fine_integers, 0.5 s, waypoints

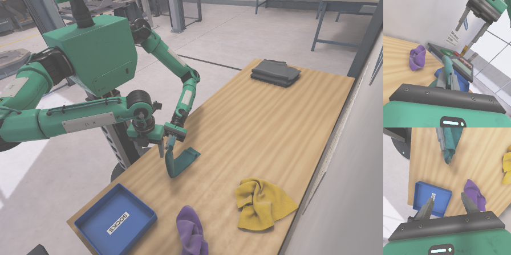R 607 -196 1099, -7 -4 -100, 87 49 -8, 70. L 550 -75 982, 50 -87 0, -79 -45 42, 7. Base. Camera 1081 -445 1646, -53 52 -67, 76 64 -10
60715,-19611,109904,-15623,-26747,1013,7027,54984,-7545,98152,16406,-5256,12742,696,0,0,0

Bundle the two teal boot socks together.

60716,-19602,109897,-15621,-26745,1022,7026,55479,-6709,98621,15641,-9919,16068,662,9,-20,6
